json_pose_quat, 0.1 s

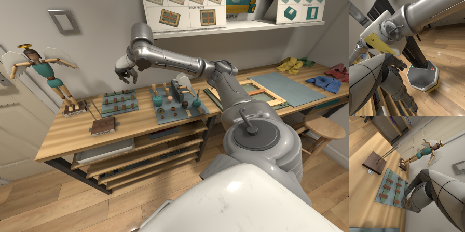R 668 -223 199, 29 -24 -93, 64 77 0, 6, tips 16 35 134, 17 67 136, 7 47 80, -11 44 71. L 306 361 218, 0 0 -100, 71 70 0, 104, tips 9 10 133, 25 -112 135, 6 -113 135, -11 -113 131. Base. Head -40 46. Camera 116 -51 501, 53 -44 -72, -64 -77 0
{"right": {"position": [0.668, -0.223, 0.199], "rotation": [0.177, 0.337, 0.923, -0.063], "gripper": 0.006, "thumb": [0.016, 0.035, 0.134], "index": [0.017, 0.067, 0.136], "middle": [0.007, 0.047, 0.080], "ring": [-0.011, 0.044, 0.071]}, "left": {"position": [0.306, 0.361, 0.218], "rotation": [0.000, 0.384, 0.923, 0.002], "gripper": 0.104, "thumb": [0.009, 0.010, 0.133], "index": [0.025, -0.112, 0.135], "middle": [0.006, -0.113, 0.135], "ring": [-0.011, -0.113, 0.131]}, "base": [0.000, 0.000, 0.000], "head": [-0.692, 0.800]}

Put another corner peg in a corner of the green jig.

{"right": {"position": [0.697, -0.166, 0.195], "rotation": [0.180, 0.352, 0.916, -0.068], "ring": [-0.010, 0.043, 0.071]}, "left": {"position": [0.306, 0.362, 0.218], "rotation": [0.001, 0.384, 0.923, 0.001]}, "head": [-0.690, 0.800]}
